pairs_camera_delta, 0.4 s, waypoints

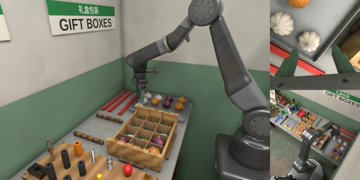R 28 39 933, 1 92 39, 28 38 -88, 62. Base. Camera 499, 0 -92 -40

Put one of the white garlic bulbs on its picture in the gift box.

position x=-3 y=+12 z=+21 rotation rx=+0.5 ry=+1.0 rz=+0.9 | base forward=+0 left=+0 turn_left=+0.0
